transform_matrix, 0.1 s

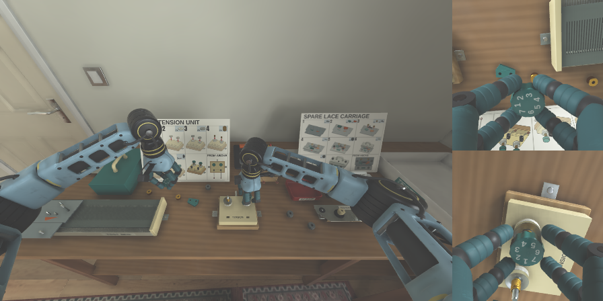R 466 -79 94, 0 0 -100, -98 -21 0, 26, tips 19 -21 131, 19 21 131, -19 21 131, -19 -21 131. L 464 201 183, 0 -1 -100, 12 99 -1, 9, tips 19 13 131, 19 -13 131, -19 -13 131, -19 15 131. Base. Head 0 40. Camera 139 1 597, 76 0 -65, 0 -100 0
right matrix: 0.207 -0.978 0.002 0.466 -0.978 -0.207 -0.004 -0.079 0.004 -0.001 -1.000 0.094; gripper: 0.026; thumb: 0.019 -0.021 0.131; index: 0.019 0.021 0.131; middle: -0.019 0.021 0.131; ring: -0.019 -0.021 0.131
left matrix: -0.993 0.122 -0.002 0.464 0.122 0.993 -0.005 0.201 0.002 -0.006 -1.000 0.183; gripper: 0.009; thumb: 0.019 0.013 0.131; index: 0.019 -0.013 0.131; middle: -0.019 -0.013 0.131; ring: -0.019 0.015 0.131
base: 0.000 0.000 0.000
head: 0.000 0.699

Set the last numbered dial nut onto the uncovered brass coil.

right matrix: 0.722 -0.692 0.003 0.466 -0.692 -0.722 -0.003 -0.080 0.004 0.000 -1.000 0.094; gripper: 0.025; ring: -0.019 -0.020 0.131
left matrix: -0.993 0.122 -0.002 0.464 0.122 0.993 -0.006 0.201 0.001 -0.006 -1.000 0.183; gripper: 0.000; thumb: 0.019 0.010 0.130; index: 0.019 -0.010 0.129; middle: -0.019 -0.009 0.129; ring: -0.019 0.010 0.129
